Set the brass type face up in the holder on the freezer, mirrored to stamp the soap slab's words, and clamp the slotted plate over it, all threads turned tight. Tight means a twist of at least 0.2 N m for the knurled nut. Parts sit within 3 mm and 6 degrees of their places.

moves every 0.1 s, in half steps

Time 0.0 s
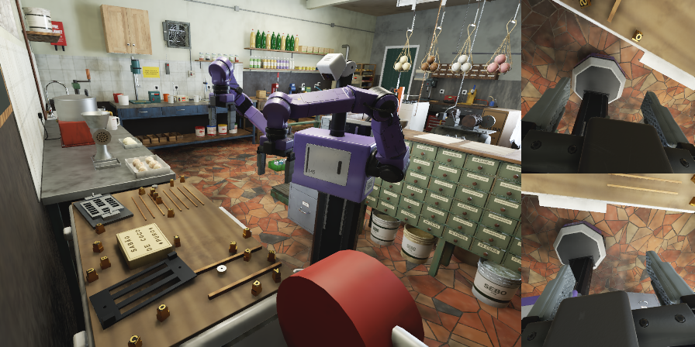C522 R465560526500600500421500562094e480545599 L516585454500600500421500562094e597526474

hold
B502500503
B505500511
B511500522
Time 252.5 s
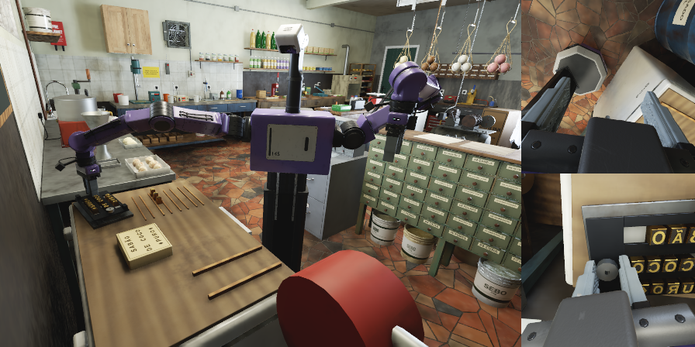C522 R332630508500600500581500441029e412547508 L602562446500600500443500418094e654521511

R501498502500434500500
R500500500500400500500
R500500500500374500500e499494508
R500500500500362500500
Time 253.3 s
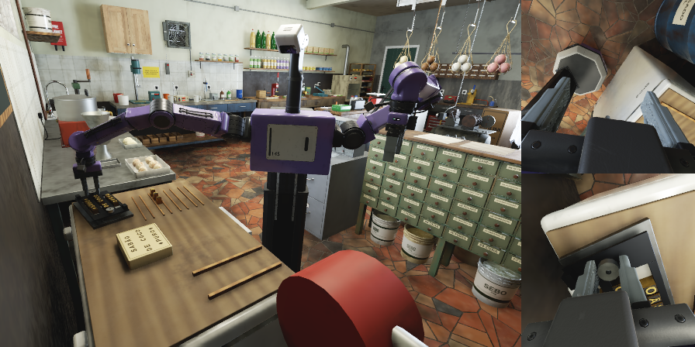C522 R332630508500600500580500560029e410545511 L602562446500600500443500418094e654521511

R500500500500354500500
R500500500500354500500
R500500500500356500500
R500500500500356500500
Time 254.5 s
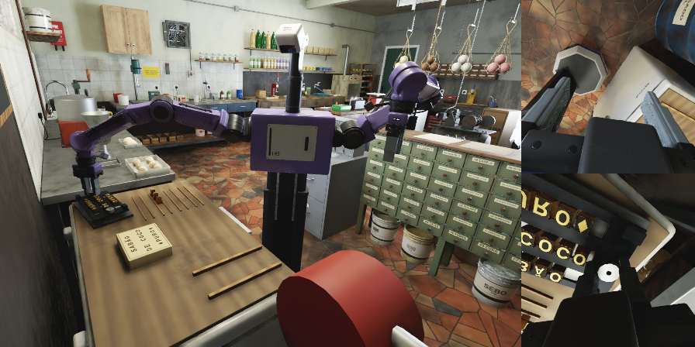C522 R332630508500600499401500514029e408542521 L602562446500600500443500418094e654520511

R501500502500356500500
R500498500500356500500
R500500500500354500500
R500500500500354503500
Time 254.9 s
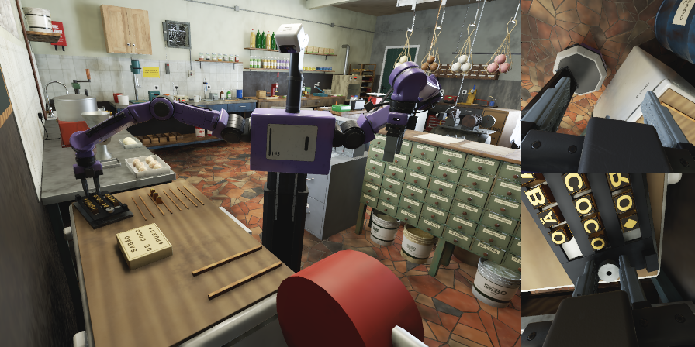C522 R332630508500600499421500438029e407541525 L602562446500600500443500418094e654520511

R500500500500368503500
R502502499500398500500
R500502500500434500500
R500504500
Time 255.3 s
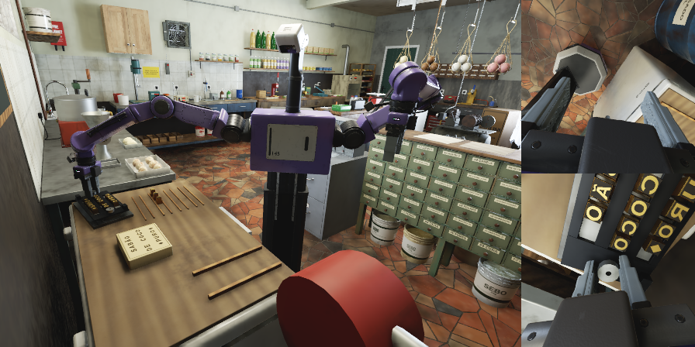C522 R332630508500600499484499401029e406542529 L602562446500600500443500418094e654520511

hold
hold
R500498500500500500471
hold
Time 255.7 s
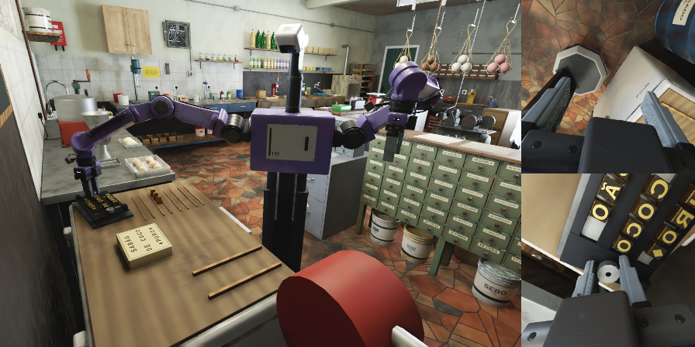C522 R332631508500600499489499401029e406542529 L602562446500600500443500418094e654520511

hold
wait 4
R500498500500526500500
R500498500500554500500
R500498500500592500500
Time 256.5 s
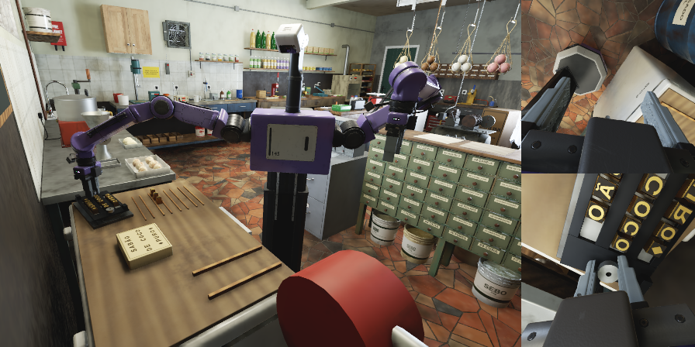C522 R332631508500600499483499401026e406542529 L602562446500600500443500418094e654520511

R500498500500618500500
R500498500500636500500
R500498500500642500500
R500498500499644498500
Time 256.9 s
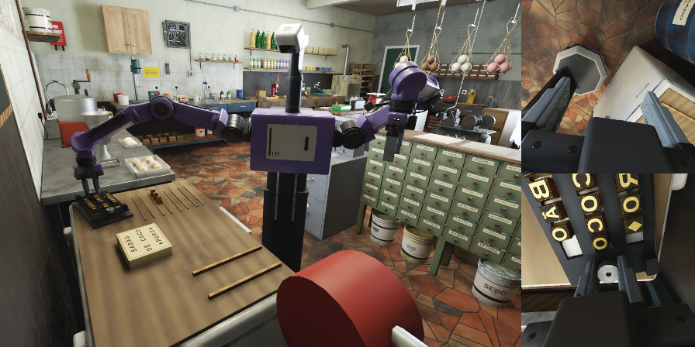C522 R332631508500600499420499439026e407541525 L602562446500600500443500418094e654520511

R500498500499646498500
R502498499499646498500
R502498499500646497500e508508467
R502498499500644497500
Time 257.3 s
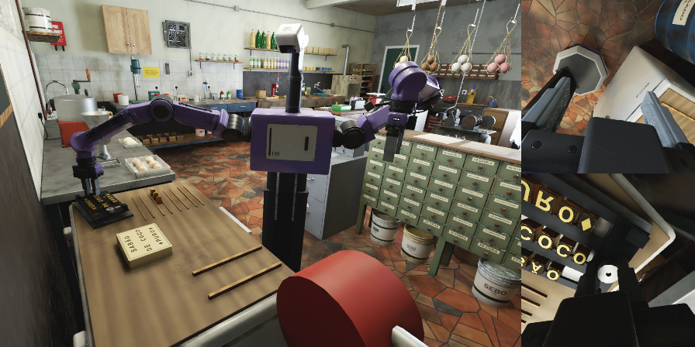C522 R332631508499600499401500517026e408542521 L602562446500600500443500418094e654520511

R502498499500644497500
R502498499500646500500
R502498499500646500500
R503498500499646498500
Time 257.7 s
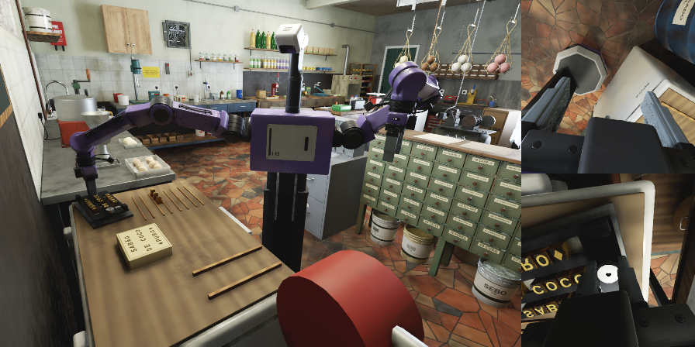C522 R332631508500600500445500583026e409543516 L602562446500600500443500418094e654520511

R503498500499644498500
R502498499499646498500
R502498499499646498500
R502498499499646498500
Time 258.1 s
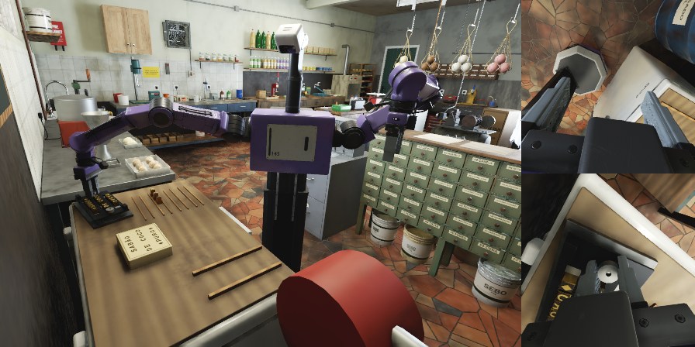C522 R332631508500600500523500597026e410544513 L602562446500600500443500418094e654520511

R502498499500644500500
R502498499500644500500e507510480
R502498499500646500500
R502498499500646500500
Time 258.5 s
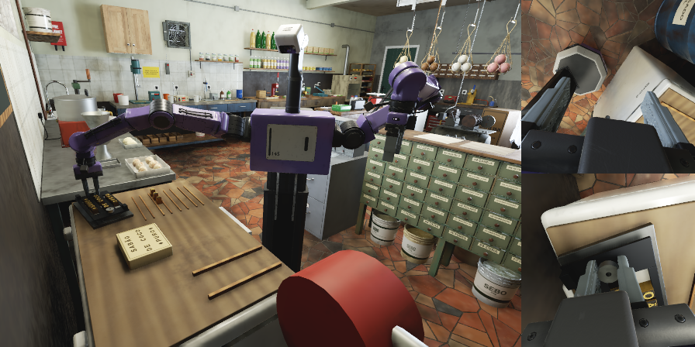C522 R332631508500600500586500551026e411546511 L602562446500600500443500418094e654521511

R502498499500646500500
R502498499500646500500
R502496499500640500500
R502496499500612500500
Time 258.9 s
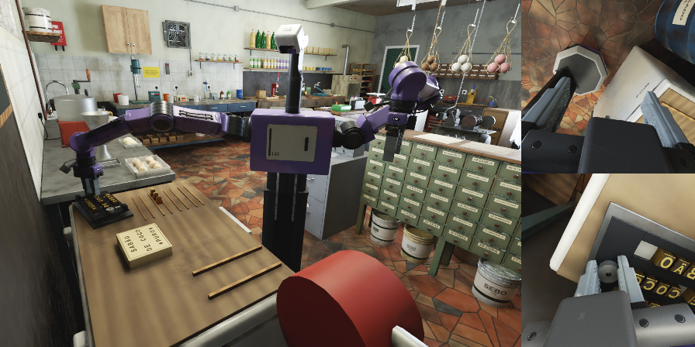C522 R332631508500600500596500472026e411547509 L602562446500600500443500418094e654521511

R502496499500576500510
R502496499500542500504
R502498499500514500500
R500500500500480500500e499504498
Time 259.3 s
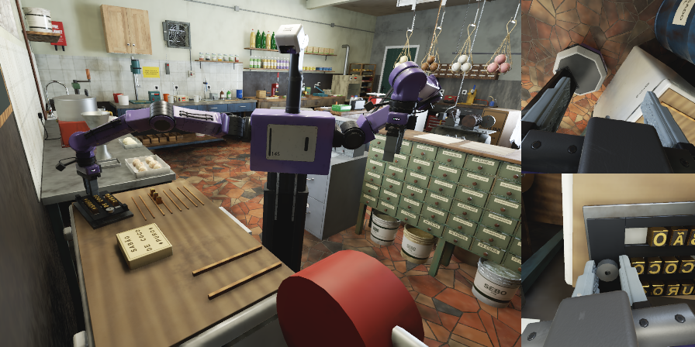C522 R332630508500600500581500442030e411547508 L602562446500600500443500418094e654521511

R500502500500446500500
R500500500500410500500
R500500500500382500500
R501500502500364500500
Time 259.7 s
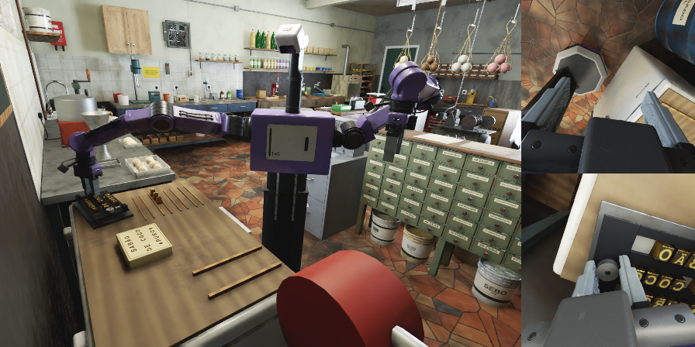C522 R332631508500600500598500478030e411547509 L602562446500600500443500418094e654521511

R501500502500358500500e496494511
R500500500500356500500
R500500500500354500500
R500500500500354500500
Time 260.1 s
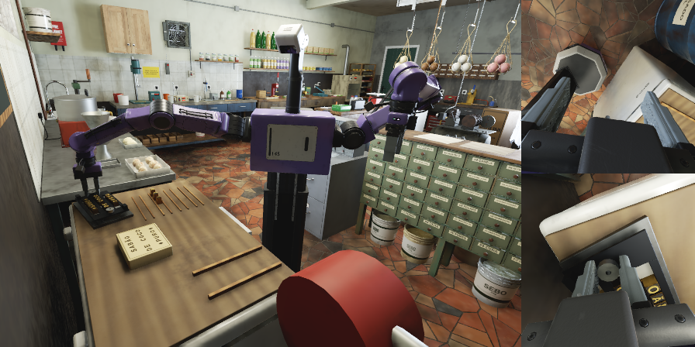C522 R332631508500600500583500555030e411546511 L602562446500600500443500418094e654521511

R501498502500354500500
R500498500500354500500e498494511
R500498500500354500500
R500500500500354500500
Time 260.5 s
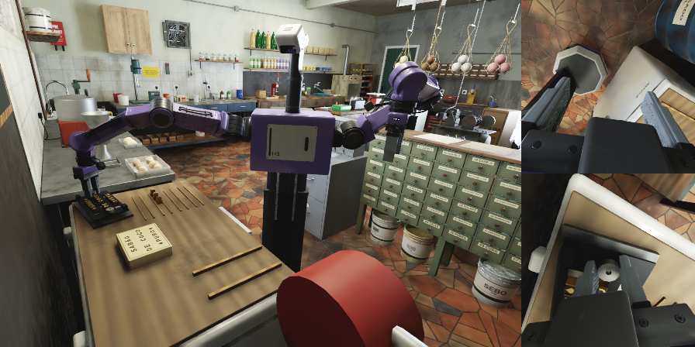C522 R332630508500600499527501596030e410544513 L602562446500600500443500418094e654521511

R500500500500356500500
R500500500498356501500
R500500500500356503500
R500500500500354503500
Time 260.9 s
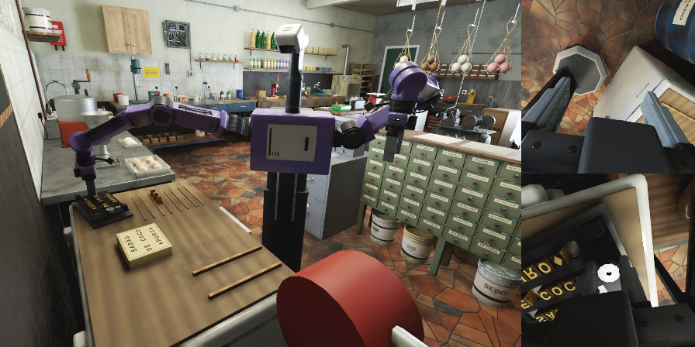C522 R332631508500600499440501580030e409543517 L602562446500600500443500418094e654521511

R500500500501354502500
R500500500501354502500
R500500500500356500500
R501500502500356500500
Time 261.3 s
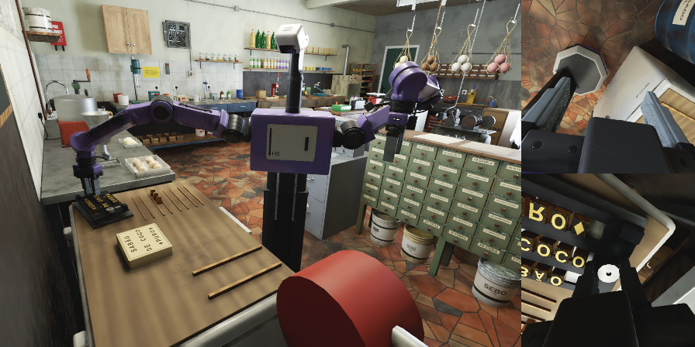C522 R332631508500600499401500511030e408542521 L602562446500600500443500418094e654521511

R501500502500354500500
R500498500501354502500e497496520
R502500499501354502500
R500498500501356502500
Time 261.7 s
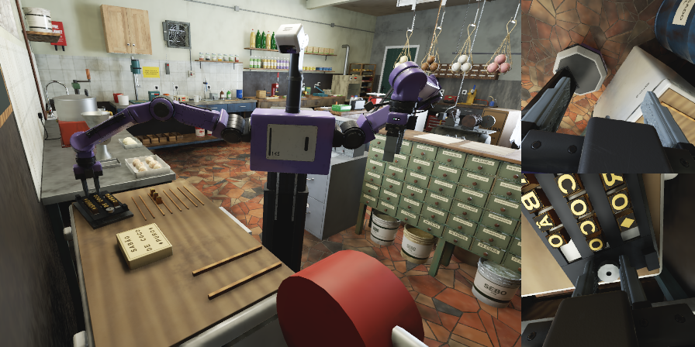C522 R332631508500600499424500435030e407542525 L602562446500600500443500418094e654520511

R500500500500360500500
R500500500500388500500
R500500500500422500500
R500500500498460501500
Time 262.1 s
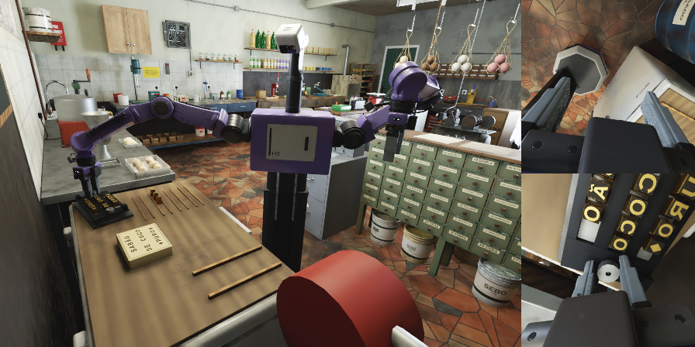C522 R332631508500600500482500402030e406542528 L602562446500600500443500418094e654520511

hold
hold
R500500500500500500470
hold
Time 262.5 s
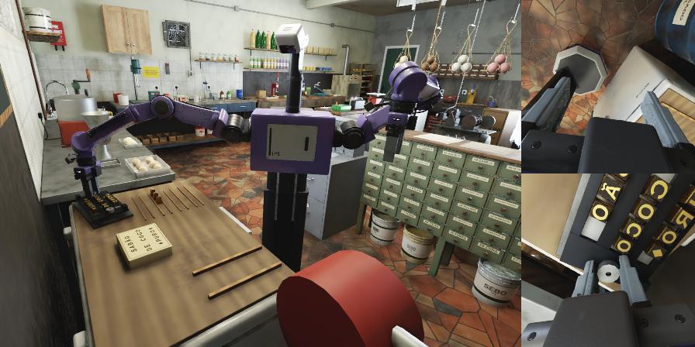C522 R332631508500600499489499401028e406542529 L602562446500600500443500418094e654520511

hold
hold
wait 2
R500500500500526500500
R500500500500554500500
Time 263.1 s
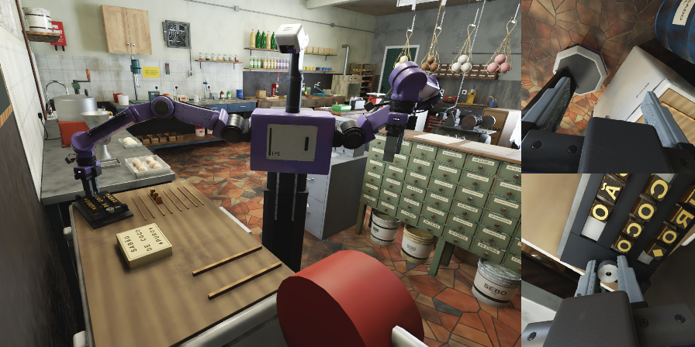C522 R332631508500600499487499401025e406542529 L602562446500600500443500418094e654520511

R500500500500592500500
R500500500500618500500
R500500500502636499500
R500500500500642497500
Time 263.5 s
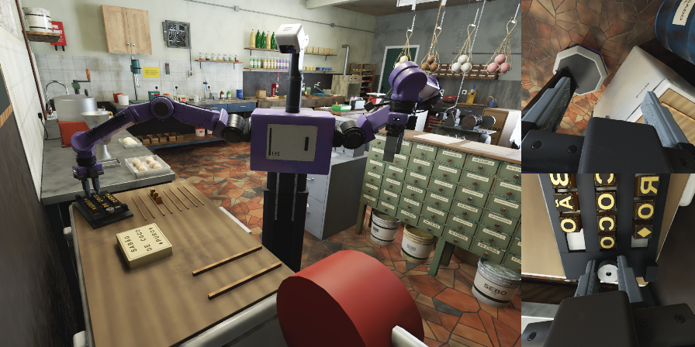C522 R332631508500600499442499419025e407541525 L602562446500600500443500418094e654520511

R500498500499644498500
R500498500500644500500
R500498500500646500500
R500498500500646500500
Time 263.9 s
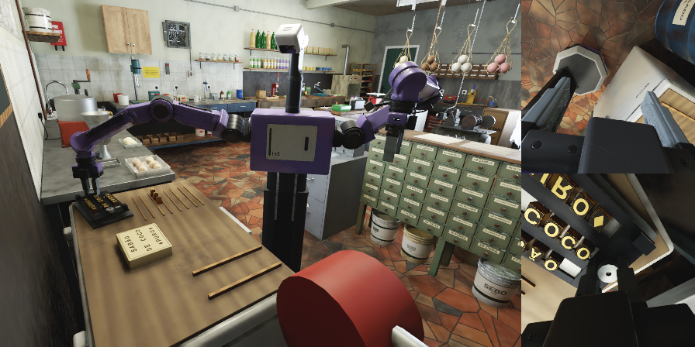C522 R332631508500600499401500486024e408542521 L602562446500600500443500418094e654520511

R501498502500646500500
R503498500499646498500
R503498500499644498500e505508474
R503498500499644498500
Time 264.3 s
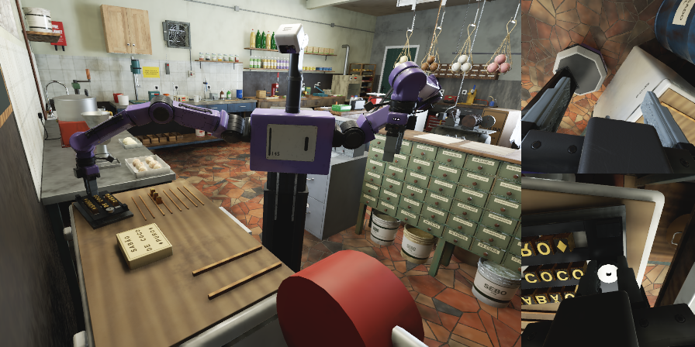C522 R332631508499600499429500570024e409542517 L602562446500600500443500418094e654520511

R503498500499644498500
R503498500499646498500
R503498500499646498500
R503498500499646498500
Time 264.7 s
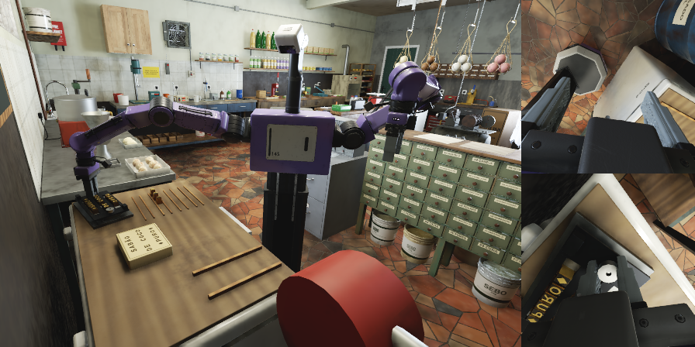C522 R332631508499600500502500600024e410544514 L602562446500600500443500418094e654521511

R502498499499646498500
R502498499499646498500
R502498499499646498500e505512484
R502498499497644500500
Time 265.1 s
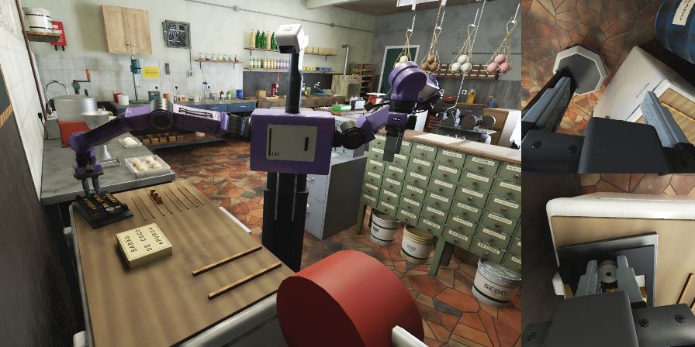C522 R332631508500600500575500567024e410545511 L602562446500600500443500418094e654521511

R502498499497644500500
R502498499499644498500
R502498499499646498500
R502498499500640500500
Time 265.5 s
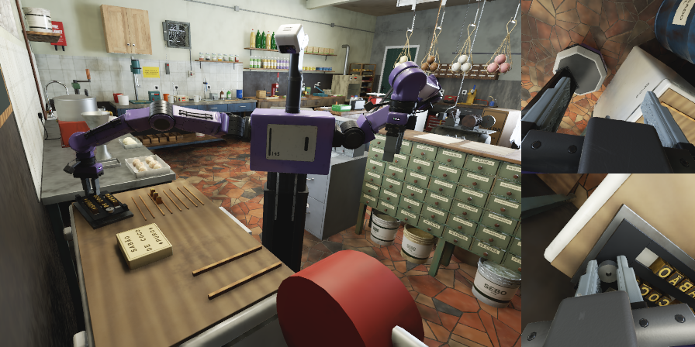C522 R332631508500600500600500502024e411547509 L602562446500600500443500418094e654521511

R500498497500612500500
R500498497500578500510
R500498497500542500505
hold
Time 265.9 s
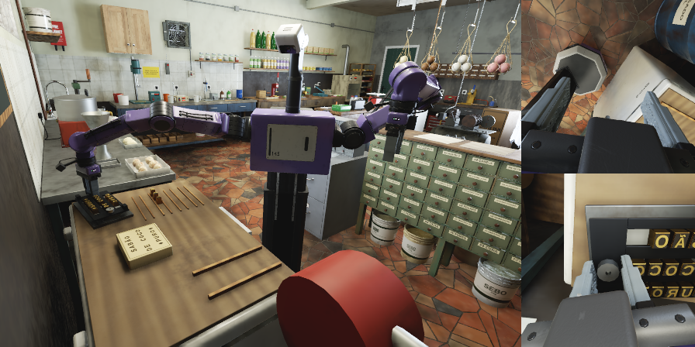C522 R332631508500600500582500443034e411547508 L602562446500600500443500418094e654521511

hold
hold
hold
hold
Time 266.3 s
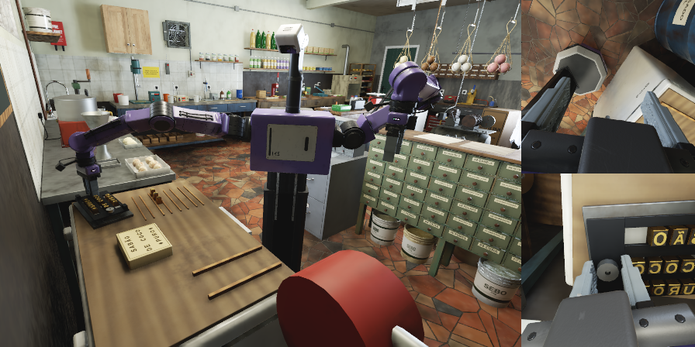C522 R332631508500600500581500441029e411547508 L602562446500600500443500418094e654521511

hold
R501500502500496500500e502502496
R501500502500474500500e500502497
R501500502500446500500
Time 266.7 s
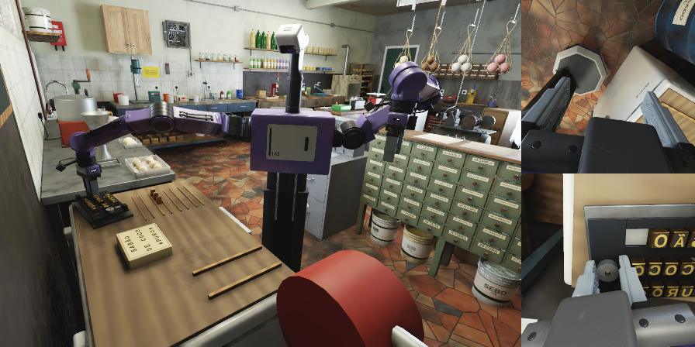C522 R332631508500600500585500447029e411548508 L602562446500600500443500418094e654521511

R500498500500410500500
R500498500500382500500
R500498500500364500500
R500500500498358501500e497492510
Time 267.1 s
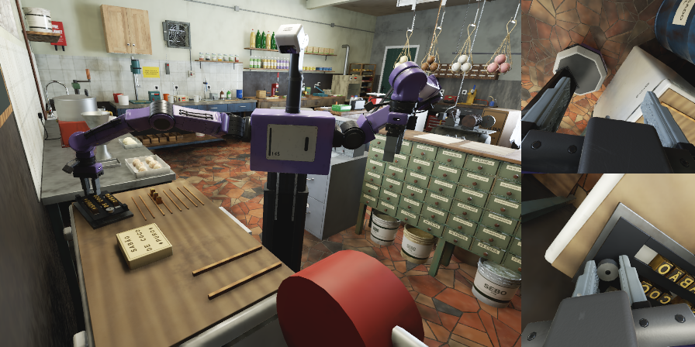C522 R332630508500600500600500498029e411546509 L602562446500600500443500418094e654521511

R500500500498356501500
R500500500500356500500
R500500500500354500500
R500500500501354502500
